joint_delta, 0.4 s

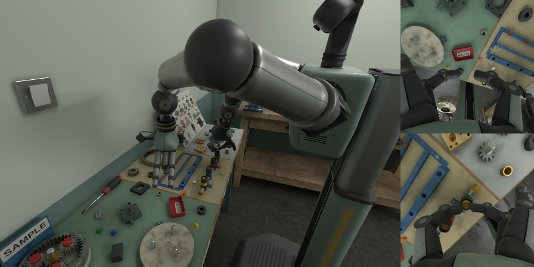R joints 112 -3 -118 112 -68 2 -34, 433 4 78, 21 -15 -97, -57 -82 0, 12, tips 0 -17 129, 23 91 138, 0 12 130, -23 91 138. L joints 133 58 -135 114 -76 17 -103, 466 363 171, -1 0 -100, 47 -88 -1, 22, tips 0 21 129, 23 -102 129, 0 -19 131, -23 -102 130. Torso joints 720. Base. Camera 120 790 553, 43 -80 -42, -88 -48 3

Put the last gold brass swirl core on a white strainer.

R494498496498502494500488t500502499i500500500m500498499r500500499 Lt500500500i500500500m500500500r500500500 B500500500
